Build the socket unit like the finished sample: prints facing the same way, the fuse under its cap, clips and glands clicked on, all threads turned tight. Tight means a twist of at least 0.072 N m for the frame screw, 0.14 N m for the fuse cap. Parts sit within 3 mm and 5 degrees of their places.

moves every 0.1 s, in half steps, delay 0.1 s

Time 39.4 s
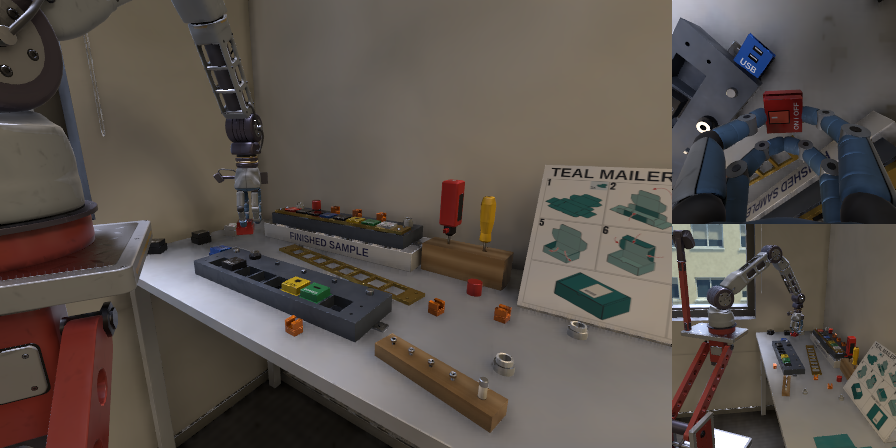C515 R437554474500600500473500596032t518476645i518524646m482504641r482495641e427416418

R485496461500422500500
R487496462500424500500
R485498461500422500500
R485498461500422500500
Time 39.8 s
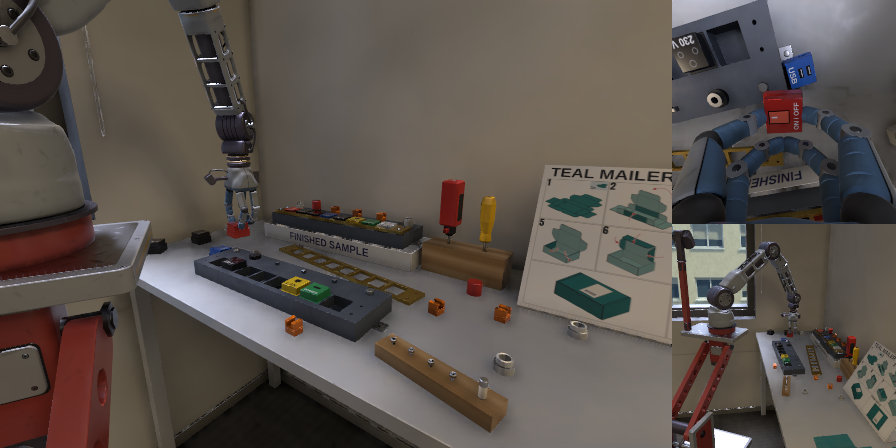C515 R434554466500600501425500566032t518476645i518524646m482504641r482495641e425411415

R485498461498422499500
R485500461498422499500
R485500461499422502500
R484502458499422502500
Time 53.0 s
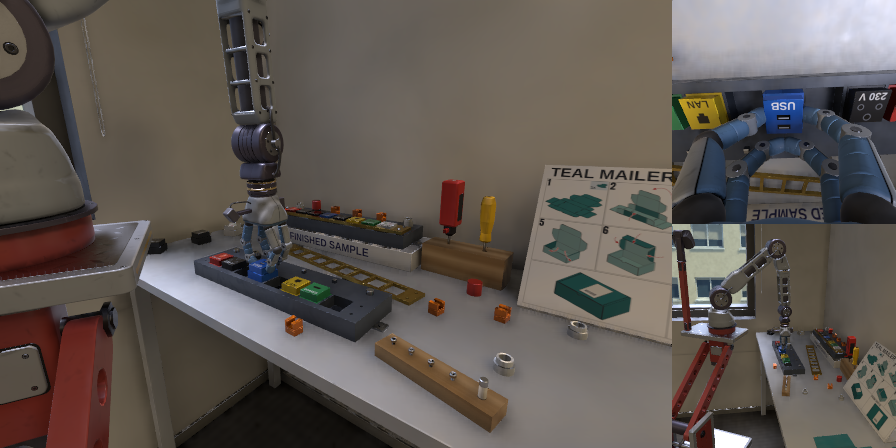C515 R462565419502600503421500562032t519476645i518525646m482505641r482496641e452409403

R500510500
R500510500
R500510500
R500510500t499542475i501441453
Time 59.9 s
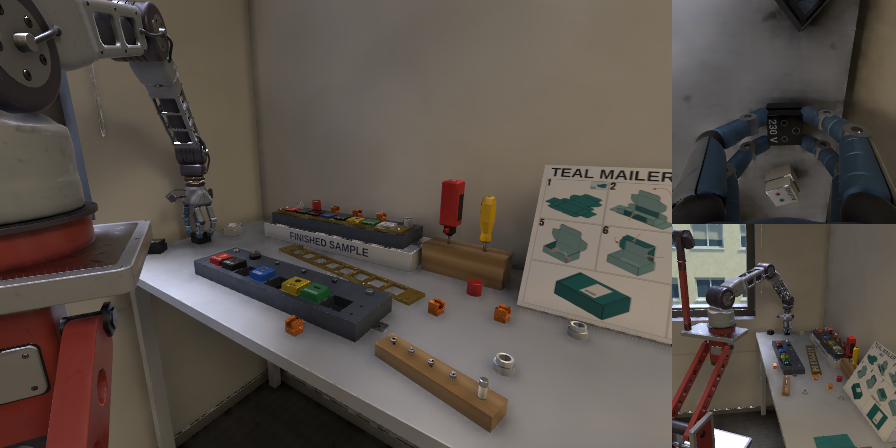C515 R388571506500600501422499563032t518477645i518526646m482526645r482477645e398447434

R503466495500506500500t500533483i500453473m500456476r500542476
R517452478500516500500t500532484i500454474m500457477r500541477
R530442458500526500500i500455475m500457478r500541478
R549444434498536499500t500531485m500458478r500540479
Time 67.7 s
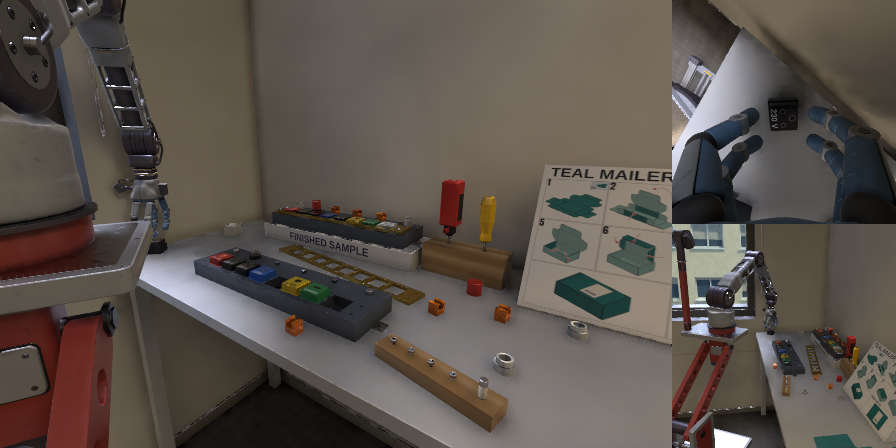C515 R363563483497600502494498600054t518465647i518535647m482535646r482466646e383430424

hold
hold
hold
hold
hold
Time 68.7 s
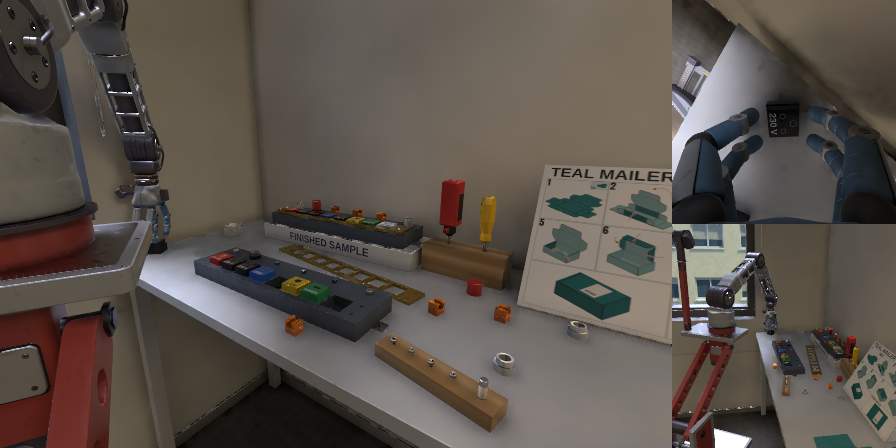C515 R363568483497600503494497600054t518465647i518535647m482535646r482466646e383432425

R502520501t500503500i500495499m500496500r500504500
R500512500t500514497i500480495m500481496r500519496
R498506499t500502500i500498500m500498500r500502500
Rt500502501i500499501m500499501r500500501
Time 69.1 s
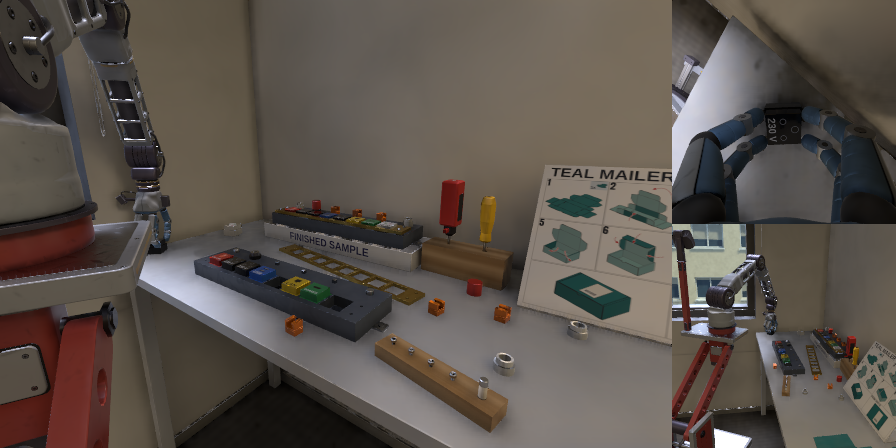C515 R363571483497600503494497600037t518472646i518526645m482527645r482474645e383434426

Rt500512497i500483495m500482495r500518495
Rt500531487i500457479m500457479r500543479
Rt500544474i500444458m500443458r500557458
R502496501t500542476i500446461m500445461r500555460
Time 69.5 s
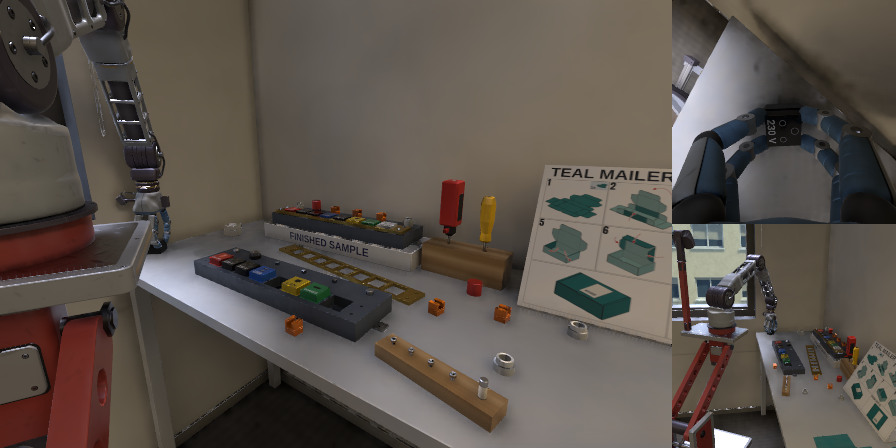C515 R363571483497600503494497600033t518475645i518524645m482524645r482476645e382434426

R503482499498502499500t500540477i500447463m500447463r500553463
R505464496t501538479i500449466m500448466r500552466
R520446484498506496500t501537480i500449467m500449467r500551467
R542436470498510496500t500536481i500450468m500450468r500550468
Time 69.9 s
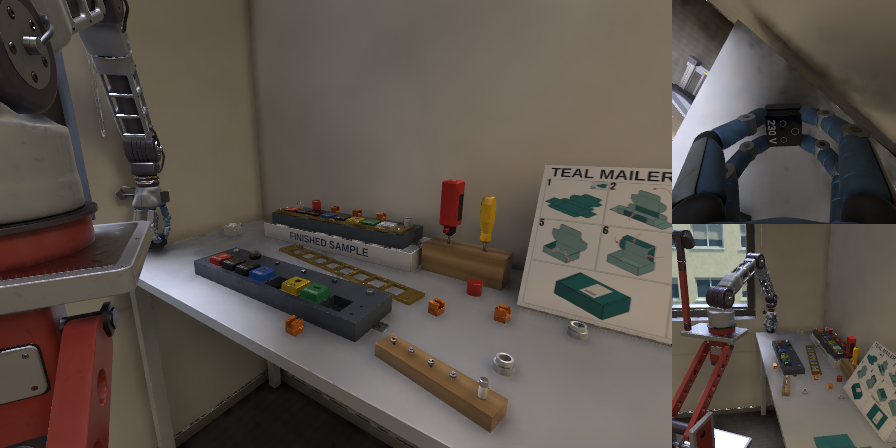C515 R365564482498600502496498600032t519475645i518524645m482524645r482476645e384429423

R565438452497514498500
R585448441498516499500
R593458432500518500500
R597466430500518500500
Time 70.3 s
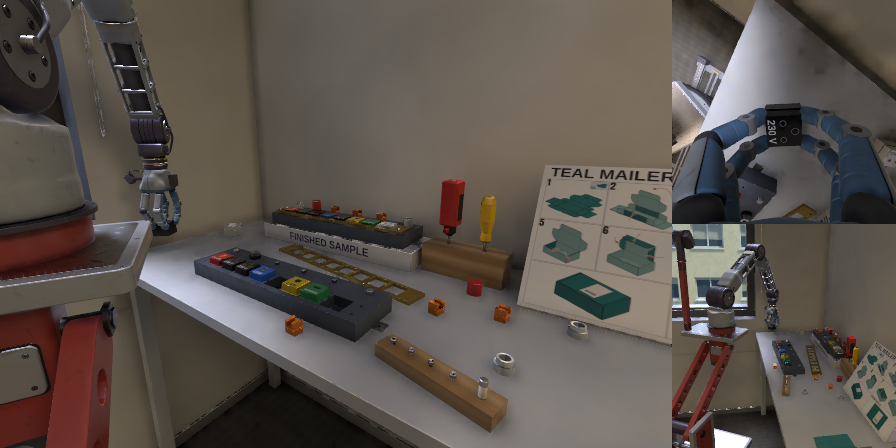C515 R382553470499600502508498600033t518475645i518524645m482525645r482476645e394413416

R597474430500518500500
R597480430500518500500
R598486428500520500500
R599488427500520500500
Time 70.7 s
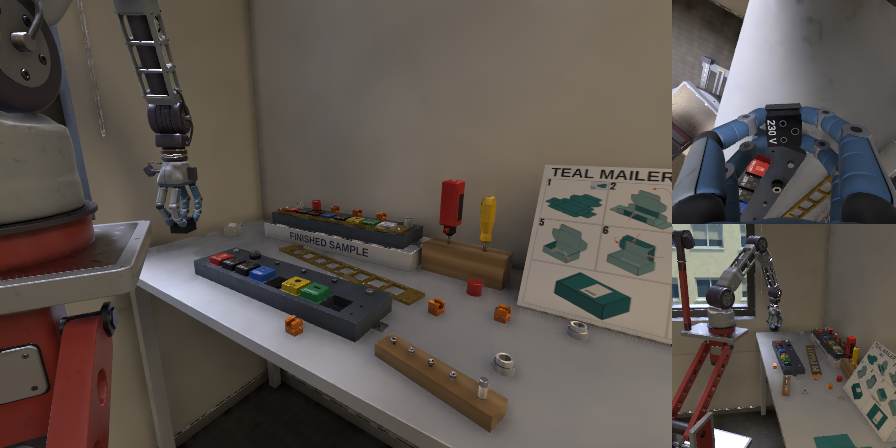C515 R403548455498600503522498598033t518475645i518524645m482525645r482476645e407403408

R599492427500520500500
R600494429500520500500
R600498429500520500500
R599500427500520500500
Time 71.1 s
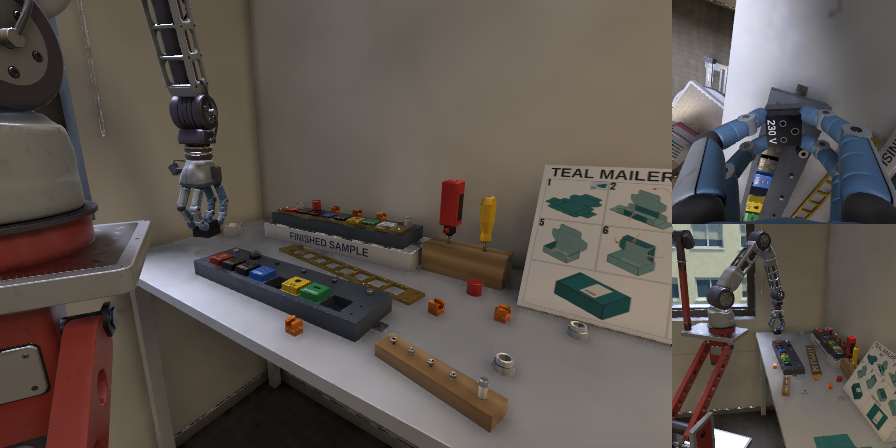C515 R425547439498600503536498593033t518475645i518524645m482525645r482476645e421397402

R599504427500520500500
R598506428498520499500
R598510428499518497500
R600516429499518497500
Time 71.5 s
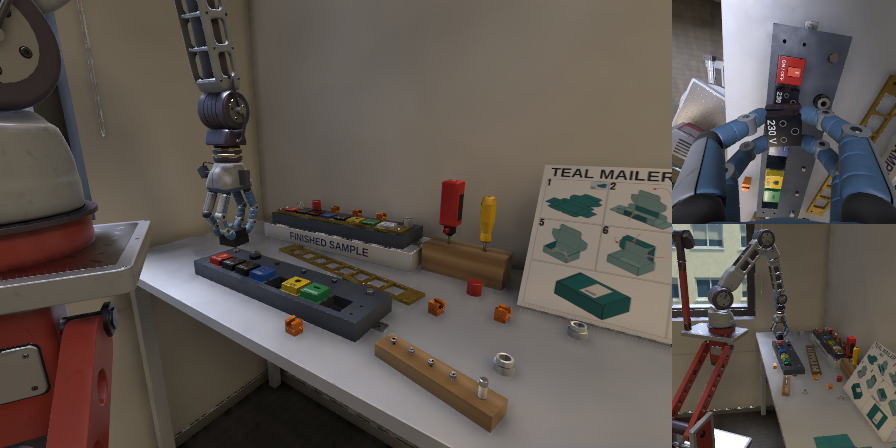C515 R446548424499600504549497587033t518475645i518524645m482525645r482476645e437396396

R596524432498516499500
R588530436497514498500
R571536447498512496500
R550540461498510496500
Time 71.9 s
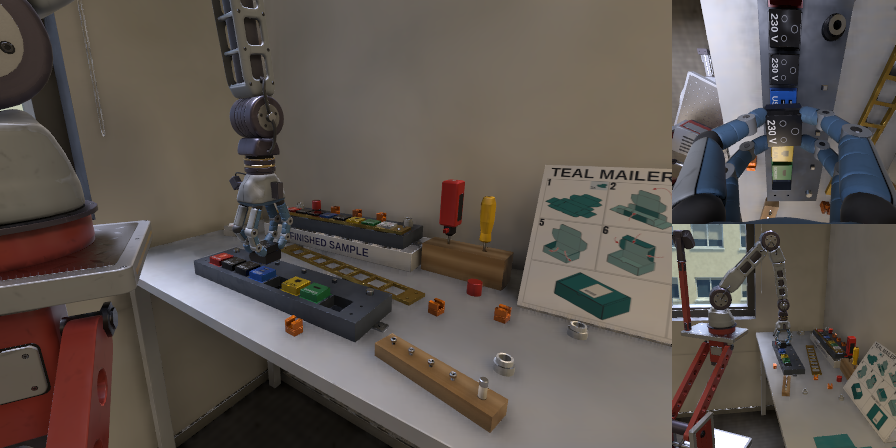C515 R465554411500600503558498581033t518475645i518524645m482525645r482476645e453400392

R528536480499506497500
R510528492
R501516498
hold
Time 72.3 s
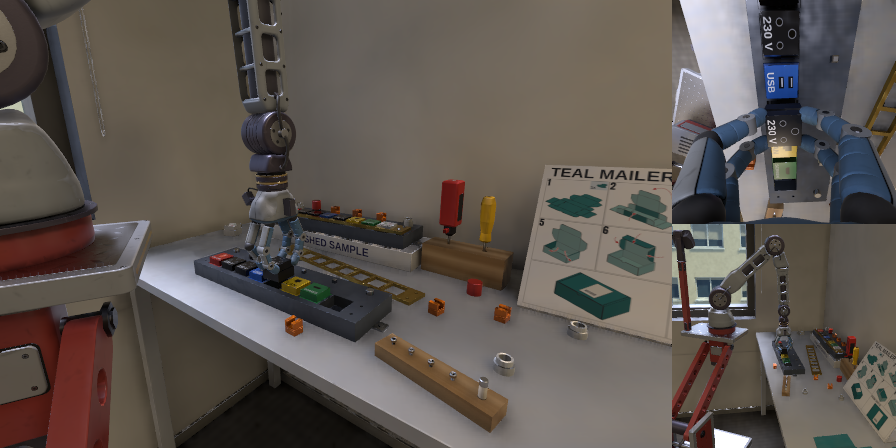C515 R469560408501600502560497580033t518475645i518524645m482525645r482476645e458405394

hold
Rt500535482i500451469m500450469r500549469
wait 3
R500500500499502502500
R500502500496502502500
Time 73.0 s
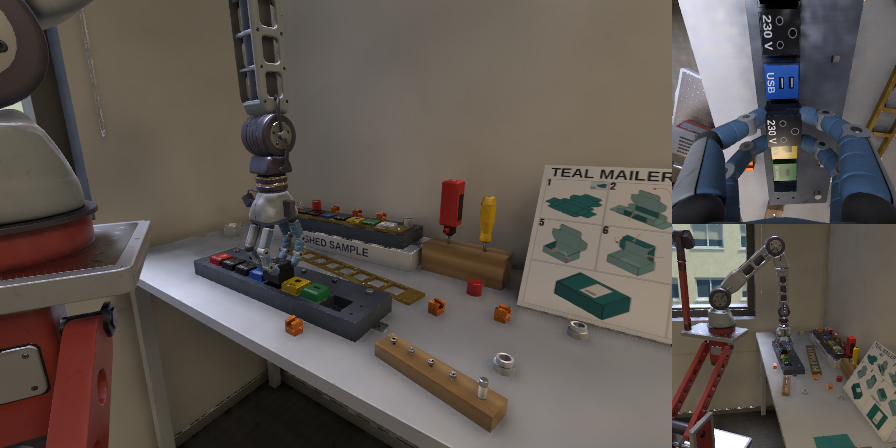C515 R469560408501600502560497580033t518475645i518524645m482525645r482476645e458405394

R502506501496502502500
R502508501
R500510500
R500510500
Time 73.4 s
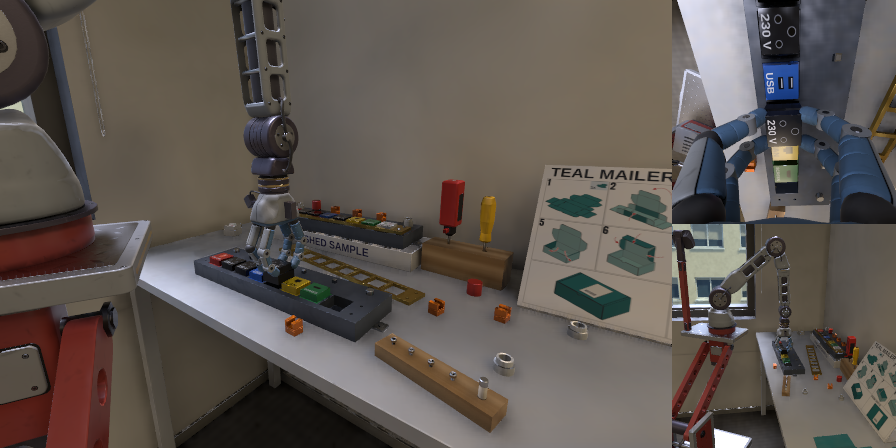C515 R469562408500600500561500579033t518475645i518524645m482525645r482476645e459406395

R500512500
R500510500
R500512500
R500514500
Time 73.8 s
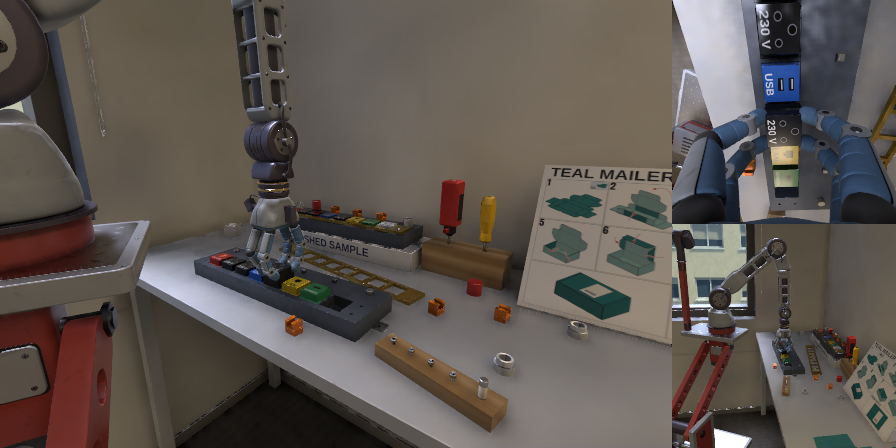C515 R469564408500600500561500579033t518475645i518524645m482525645r482476645e460409397

R500510500
R500510500
R500510500
R500510500
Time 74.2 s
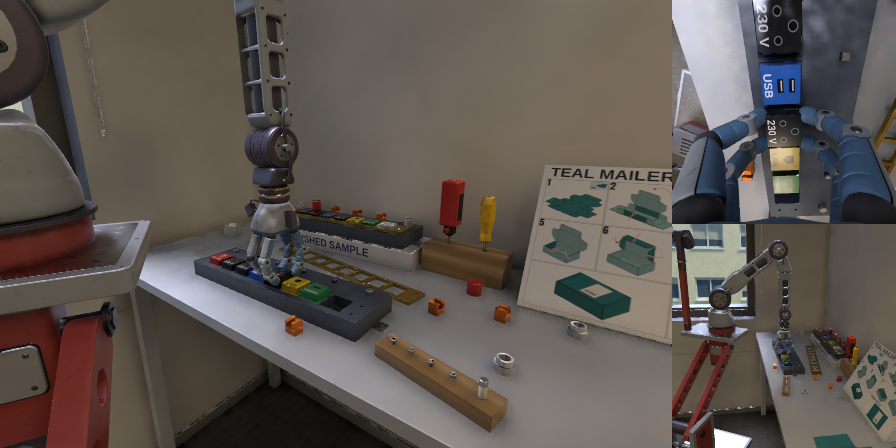C515 R469567408500600500561500579033t518475645i518524645m482525645r482476645e461411398

R500508500
hold
hold
hold
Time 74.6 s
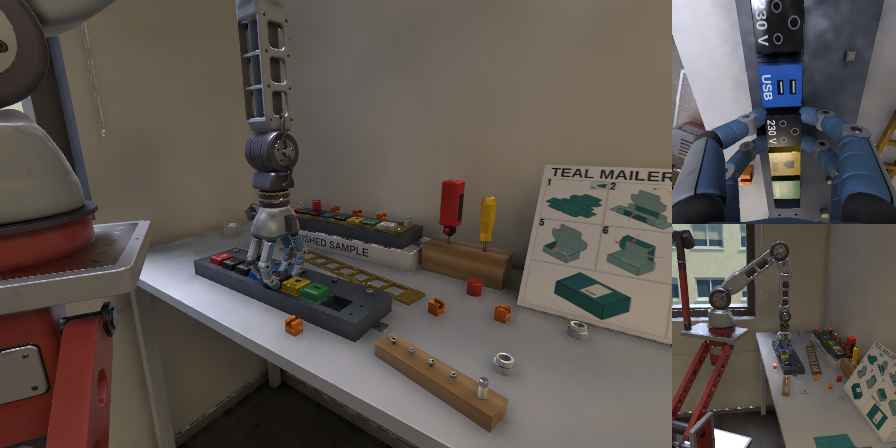C515 R469568408500600500561500579034t518474645i518525645m482525646r482475646e462412399

R500500500t500519493i500471488m500471488r500529488
Rt500501500i500499500m500499500r500501500
Rt500499500i500500501m500500501r500500501
Ri500501500m500501500r500501500
Rt500500499r500500499
Ri500500499r500500499
Rt500499500m500501500r500499500
hold
R500492500t500496500i500504500m500504500r500497500
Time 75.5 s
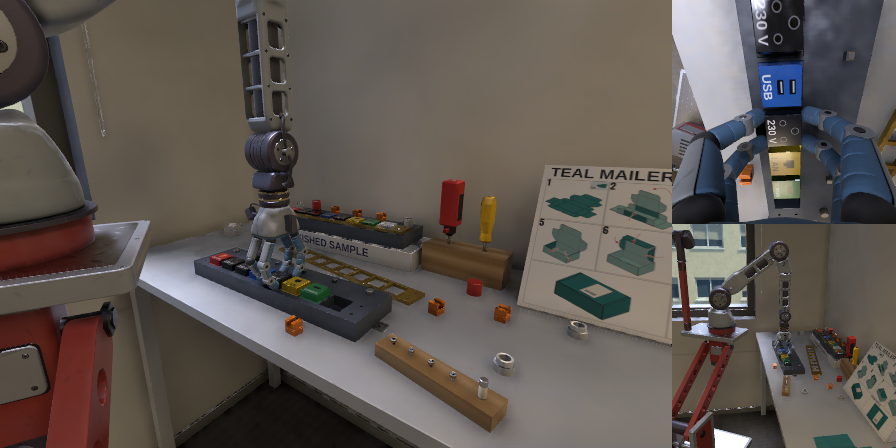C515 R469568408500600500561500579039t518472645i518527645m482527646r482472646e462412399

R499480502t500494501i500507501m500508501r500492501
R493470514500504500500i500507501
R482468534500510500500r500496501
R469472561500516500500m500501500
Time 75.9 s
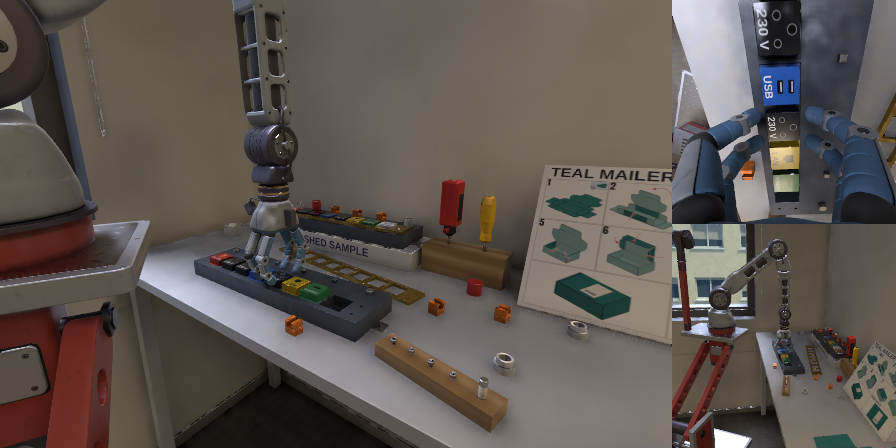C515 R468563410500600501563499578051t518466646i518533646m482534647r482466647e457407398

R456478588500524500500
R446482606500528500500
R445486612500530500500t501499500
R444490614500532500500
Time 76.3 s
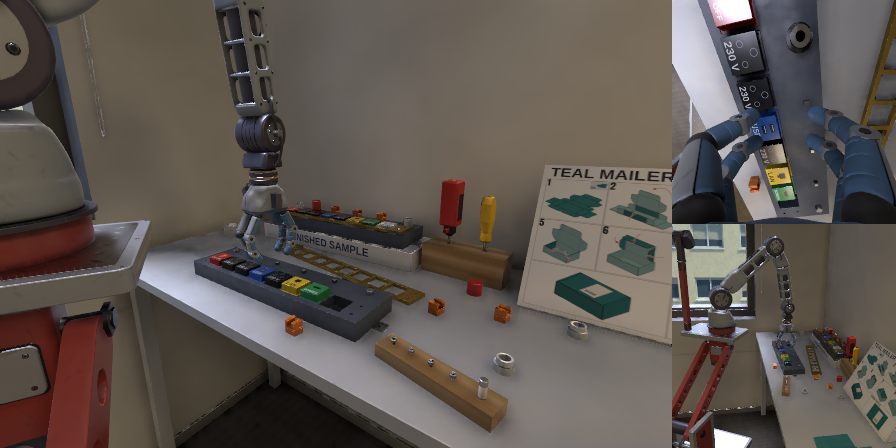C515 R458558430501600500576499565052t518466646i518534646m482535647r482465647e444406405

R442492613502534501500i500501500
R442492613502536501500
R443496611502536501500
R442498613500536500500
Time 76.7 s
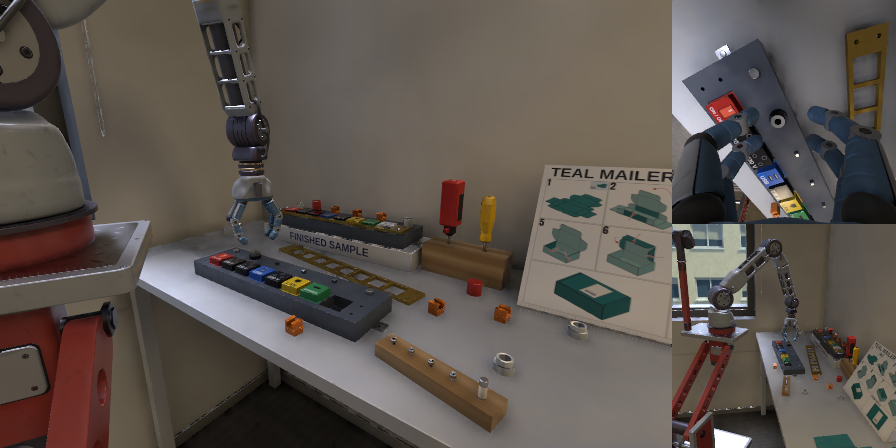C515 R445557454500600500590499544053t519465646i518535646m482535647r482465647e432411413

R444498614500536500500
R444500614502536501500
R445500612502536501500
R443502611502536501500
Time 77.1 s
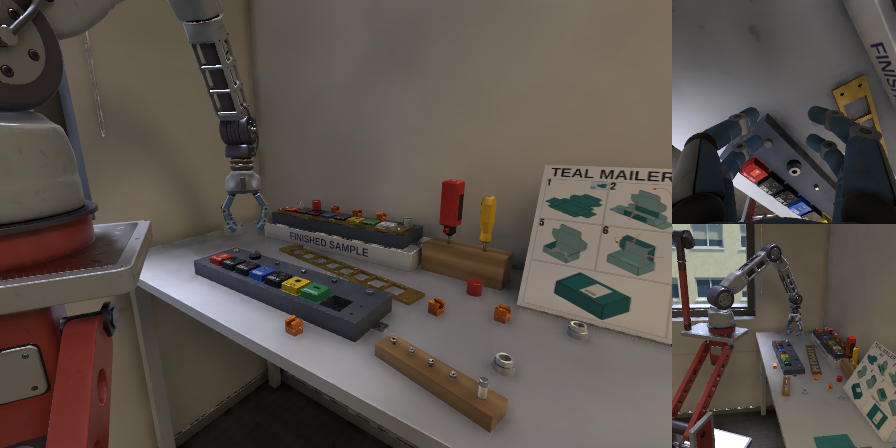C515 R433556478500600500598500518054t519465646i518535646m482535647r482465647e423421422

R442504613502536501500
R442506613502534501500
R444508614500532500500
R446510611500530500500
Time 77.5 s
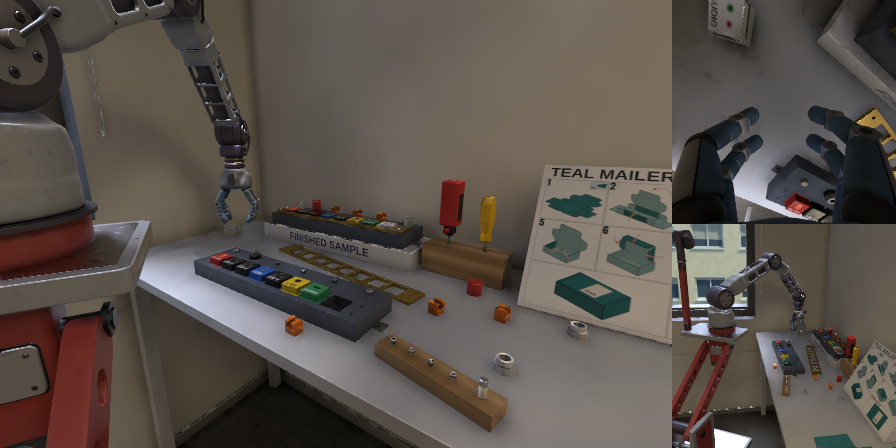C515 R420557502500600500600500492054t519465646i518535646m482535647r482465647e415437431

R448512607502528501500
R454514594502524501500
R462518576503518499500
R476520551503512499500
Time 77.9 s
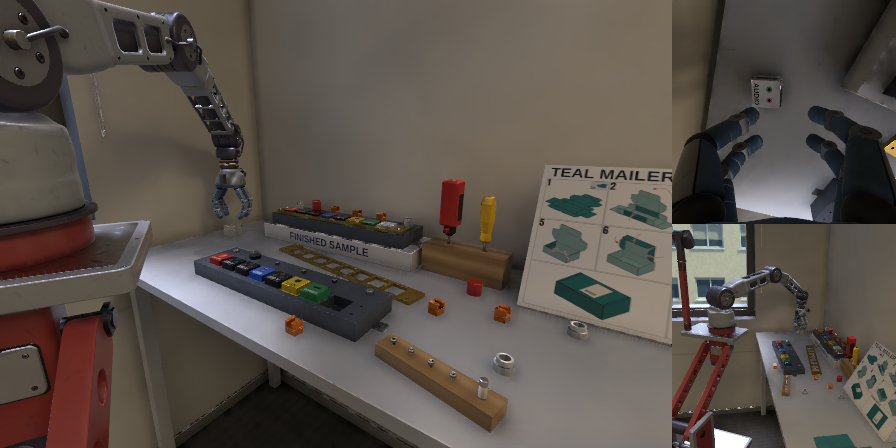C515 R409560523500600499596500473054t519465646i518535646m482535647r482465647e410461438

R488520526502506501500
R496516509502502501500
hold
hold
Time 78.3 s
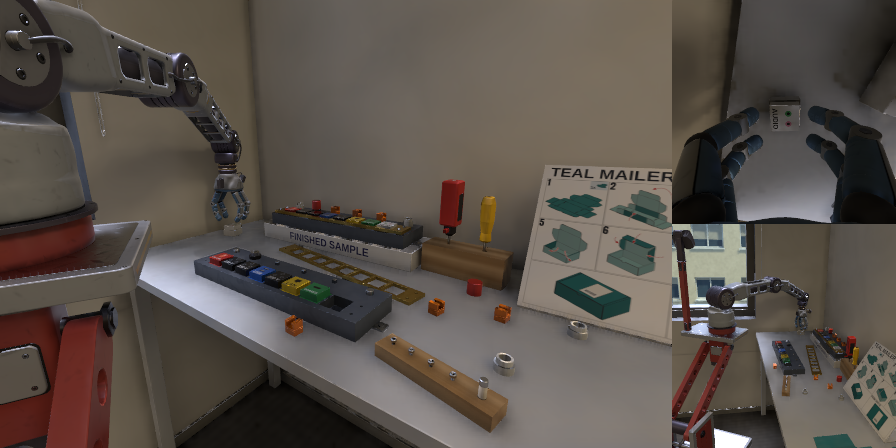C515 R407564528499600500595501469054t519465646i518535646m482535647r482465647e409469439

hold
hold
hold
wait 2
R503512499500502500500
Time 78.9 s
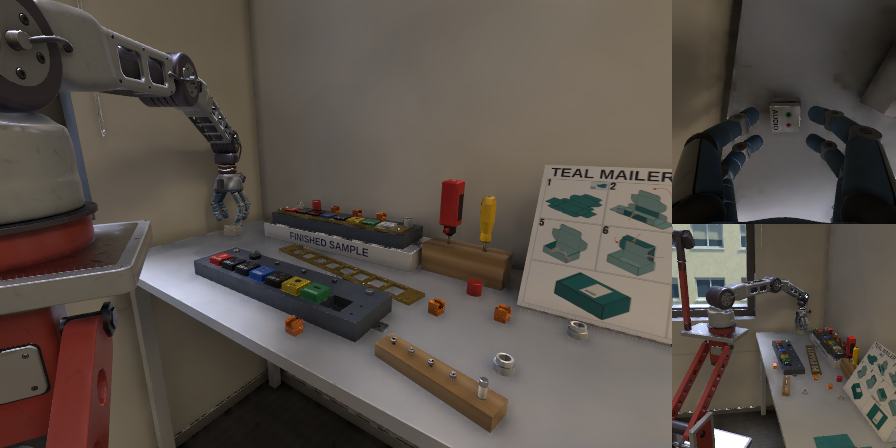C515 R407564528499600501595501469054t519465646i518535646m482535647r482465647e409469439

R503524499
R503530499
R500526500t500501500i500499500m500498500r500502499
R500520500
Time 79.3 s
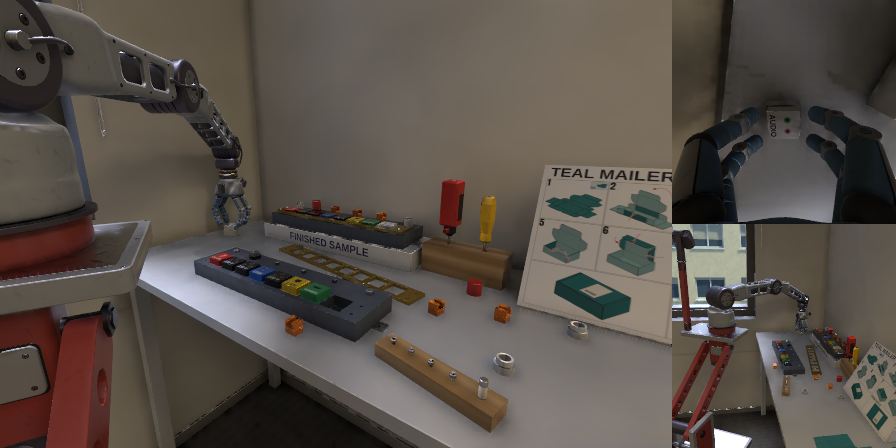C515 R408569528499600501595501468053t519465646i518535646m482534647r482466647e409473439

R500514500t500510498i500486498m500486497r500514497
Rt500501500i500499500m500499500r500501500
Rt500502501i500499501m500499501r500501501
Rt500503501i500499501m500502501r500498501
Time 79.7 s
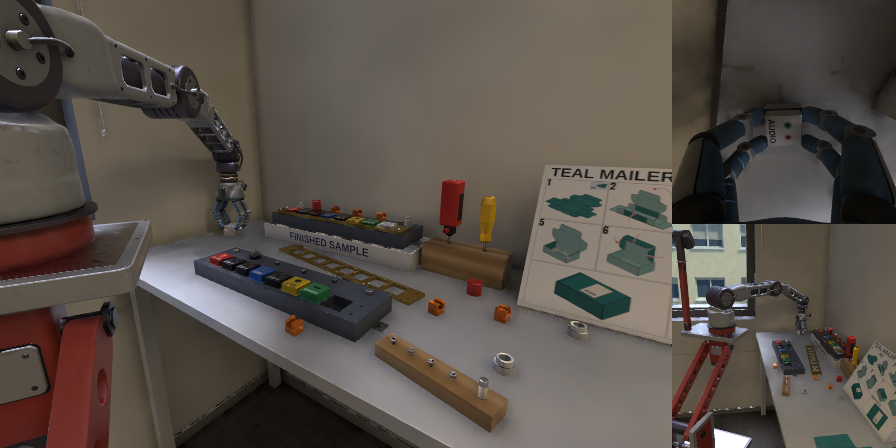C515 R408571528499600501595501468045t519469646i518530646m482530646r482471646e409475439

Rt500504500i500496500
Rt500505500i500495500
Rt500505500i500495500
Rt500517494i500476491m500475492r500525492
Rt500533484i500454474m500453476r500547476
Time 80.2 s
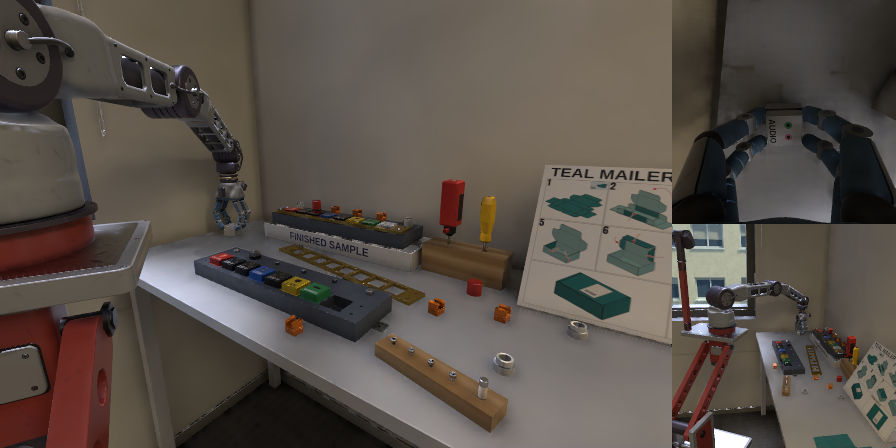C515 R408571528499600501595501468036t519474647i518527647m482528646r482472646e409475439

Rt500541475i500444460m500446463r500553464
R500496500t499538478i500448465m500450468r500549469
R501482498500498500500t499534482i500451470m500453472r500546473
R503466495500496500500t500532483i500453472m500454474r500543475
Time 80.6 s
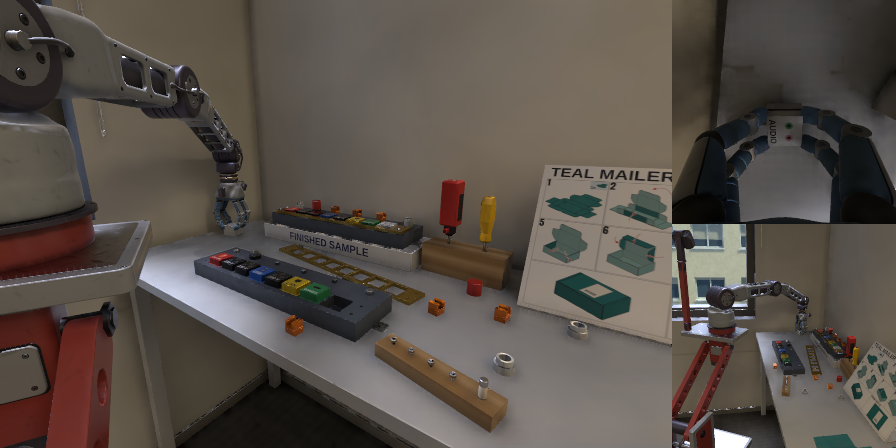C515 R408570528499600500595501468032t518477645i518525646m482525645r482476645e409473439

R515450477500492500500t500531484i500454474m500456476r500542477
R528444454500488500500t500531485i500455475m500457477r500541478
R545442429500484500500t500530485
R556452412500480500500
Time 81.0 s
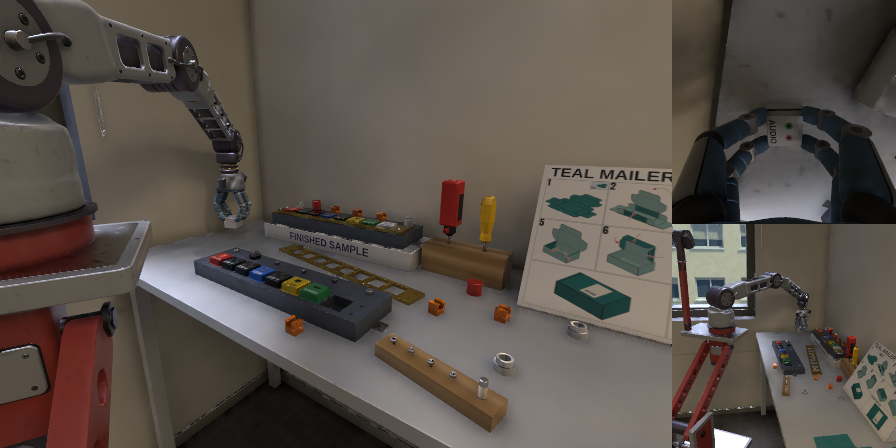C515 R412560521499600501597501475033t519476645i518525646m482525645r482476645e412450436

R564460401500478500500
R563470398498476499500
R564478396498476499500
R564480396498474499500
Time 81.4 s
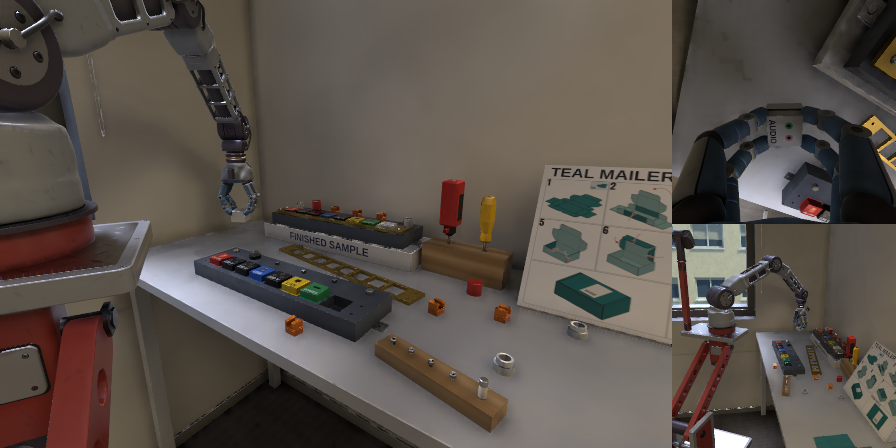C515 R425552500500600501600500492033t519476645i518525646m482525645r482476645e420427426

R566482397498474499500
R565486399498474499500
R564490396498474499500
R564490396498474499500
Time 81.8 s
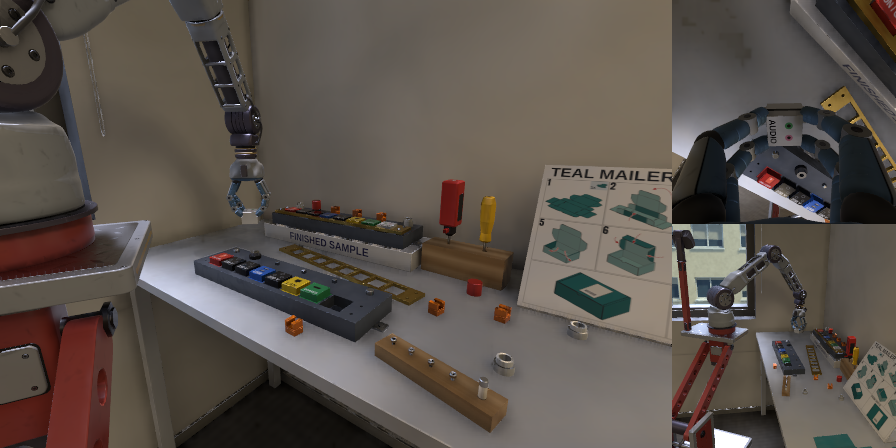C515 R439549478500600501599500511033t519476645i518525646m482525645r482476645e429413416

R566492397497472501500
R566494397499472502500
R566496397500472500500t499530486i500456476m500463480r500535481
R564496396498474499500t499529487i500457477m500464481r500534482
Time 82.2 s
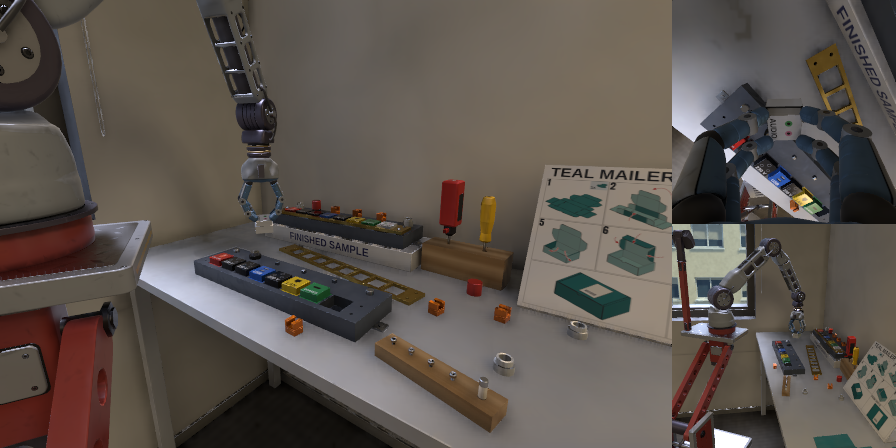C515 R454547456499600501595500531033t519476645i518525646m482522645r482479645e438405405

R564500396498474499500t500528487i500458478m500465482r500534483
R566502397500472500500m500466483r500533484
R566502397500472500500t500527488i500459479r500532484
R564504396498474499500
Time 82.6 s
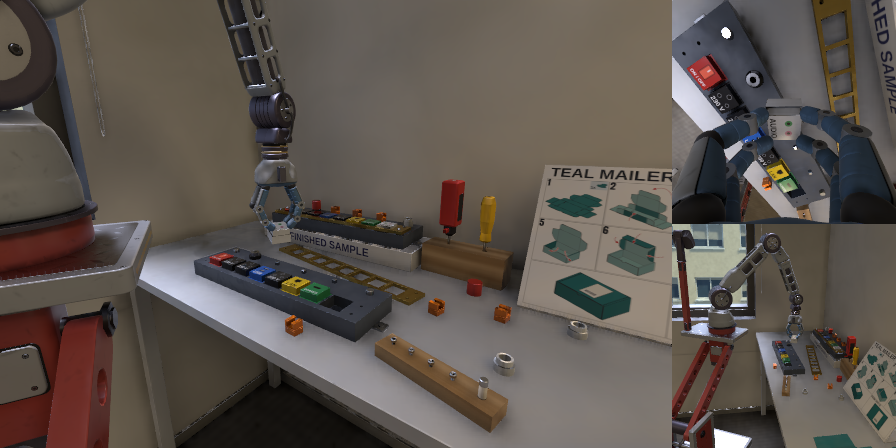C515 R468547434500600501587500550033t519476645i518525646m482522645r482479645e449400395

R566506397498474499500m500467484
R566510397498474499500r500531485
R566512397498476499500t500526489
R563516398498478499500m500468485
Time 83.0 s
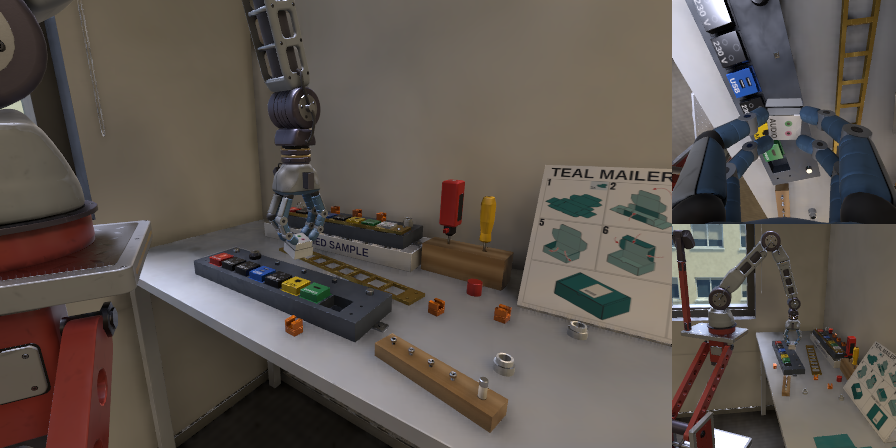C515 R482549411500600501576500565033t519476645i518525646m482522645r482479645e461399384

R561522401500478500500
R558526409500480500500
R548532424498482499500
R535536444498486499500
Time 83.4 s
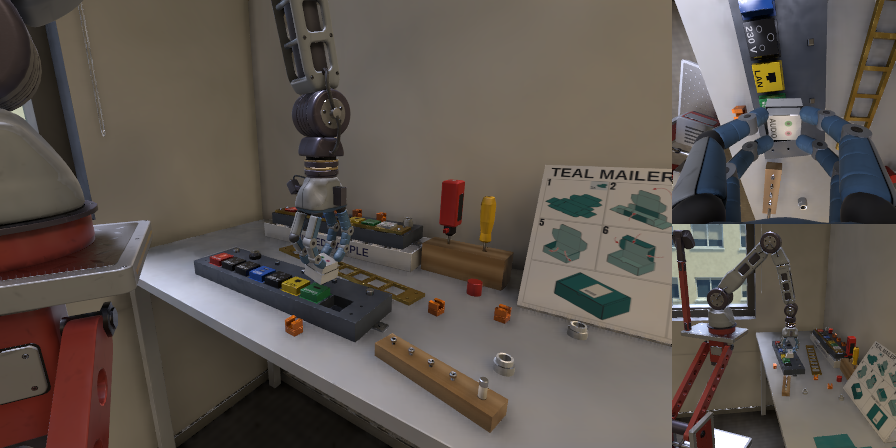C515 R495554391500600501565499576033t519476646i518525646m482522645r482479645e474402374

R520532470i500460480m500469486r500530486
R508524488
R501514498499498497500
hold
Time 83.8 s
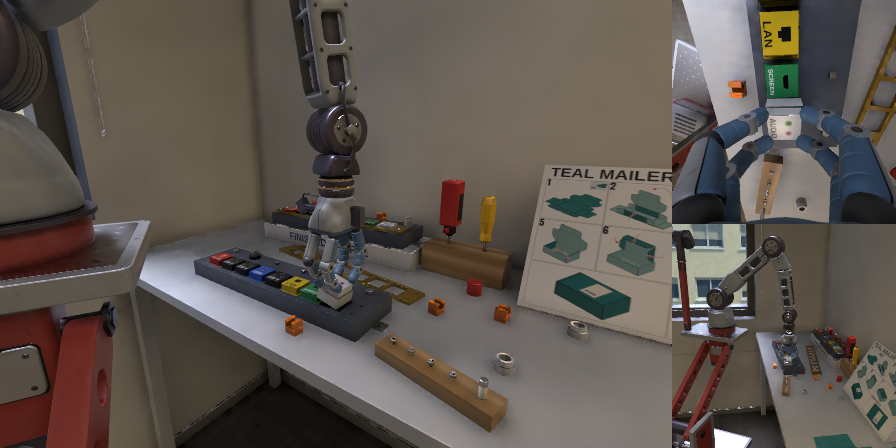C515 R499560385500600500561500579033t519476646i518525646m482522645r482479645e479406373

Rt500525489i500462481m500470486r500529486
hold
hold
hold
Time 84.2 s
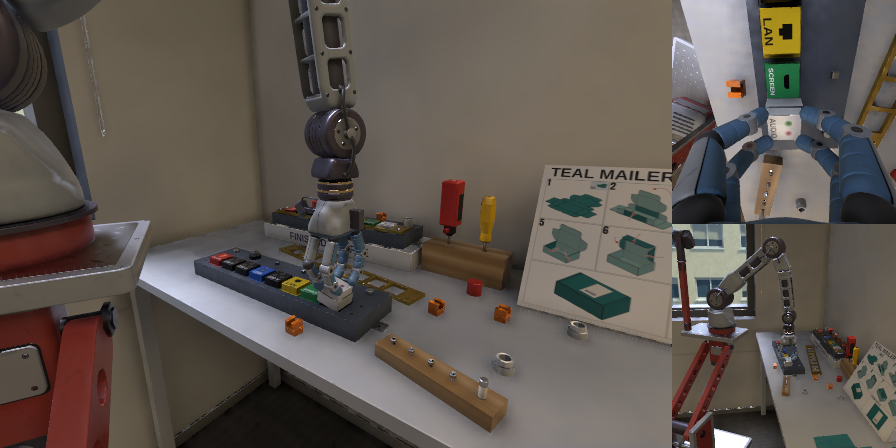C515 R499560385501600500561499580033t519476646i518525646m482522645r482479645e479406373

Rt500526489i500461480
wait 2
R500502500
R501502498498500499500
R502506497
R501508498
R501510498
